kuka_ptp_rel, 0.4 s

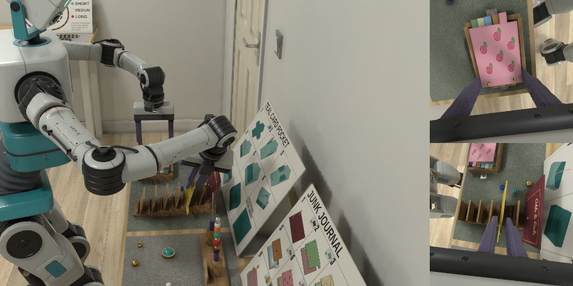R joints 52 78 -51 94 -68 88 -52, 402 -361 106, -6 49 -87, 91 -34 -26, 17. L joints 78 8 -87 92 -102 92 -27, 406 -32 50, 0 0 -100, -93 36 0, 89. Torso joints 340. Base. Camera -60 -1413 865, 39 79 -48, 90 -43 2

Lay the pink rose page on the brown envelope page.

R: GRIP(1.0)
L: PTP_REL {A1 -0.03, A2 -0.02, A3 -0.03, A4 -0.05, A5 -0.04, A6 -0.04, A7 -0.03}
L: GRIP(106.2)
